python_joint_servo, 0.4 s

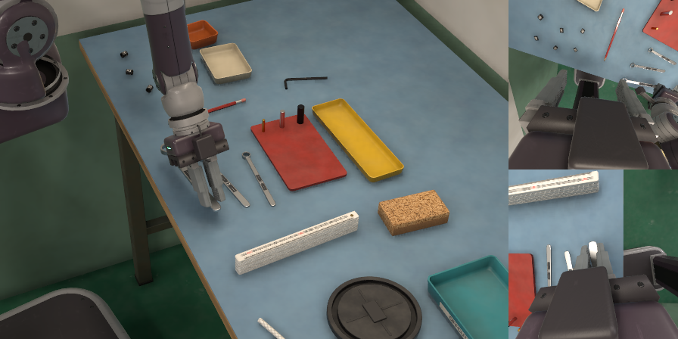R joints -3 20 88 66 -76 31 169, 316 -287 50, -1 -50 -87, -100 3 0, 17. L joints -24 29 14 105 0 32 24, 412 35 238, 0 0 -100, 0 -100 0, 94. Torso joints 820. Camera -221 -1220 1069, 42 62 -66, 83 -55 1
right.servo_j([-0.051, 0.352, 1.532, 1.156, -1.323, 0.540, 2.953])
right.gripper.move(0.017)
left.servo_j([-0.412, 0.512, 0.239, 1.839, -0.001, 0.553, 0.412])
left.gripper.move(0.094)
torso.move(0.820)

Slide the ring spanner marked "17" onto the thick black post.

right.servo_j([-0.043, 0.314, 1.478, 1.215, -1.270, 0.550, 2.886])
right.gripper.move(0.000)
left.servo_j([-0.412, 0.511, 0.240, 1.840, -0.001, 0.552, 0.413])
